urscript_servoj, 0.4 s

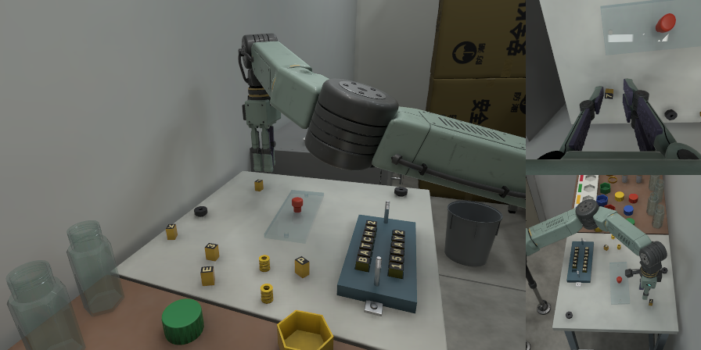R joints -42 106 80 76 76 104 127, 799 25 84, -2 0 -100, -28 96 0, 32. Torso joints 477. Base. Camera 319 585 332, 62 -70 -36, -76 -65 -5
servoj([-0.7399, 1.8482, 1.3939, 1.3298, 1.3240, 1.8146, 2.2166])
rq_move(187)
set_torso([0.477])
set_base([0.000, 0.000, 0.0000])

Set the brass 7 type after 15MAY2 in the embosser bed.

servoj([-0.7113, 1.8004, 1.4289, 1.3029, 1.3811, 1.7634, 2.3280])
set_base([0.000, 0.000, -0.0001])
